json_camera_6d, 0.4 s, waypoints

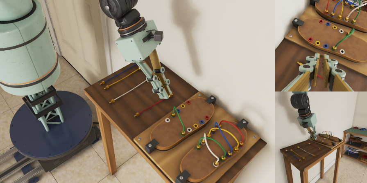R 91 -1 891, 43 78 45, -54 63 -57, 9. Base. Camera 760, 0 -66 -75
{"arm": {"position": [0.091, -0.001, 0.891], "rotation": [0.726, 0.000, -0.688, -0.537, 0.626, -0.566], "gripper": 0.009}, "base": [0.000, 0.000, 0.000]}

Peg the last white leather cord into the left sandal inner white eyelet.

{"arm": {"position": [0.074, -0.032, 0.916], "rotation": [0.861, -0.282, -0.424, -0.051, 0.781, -0.622], "gripper": 0.010}, "base": [0.000, 0.000, 0.000]}
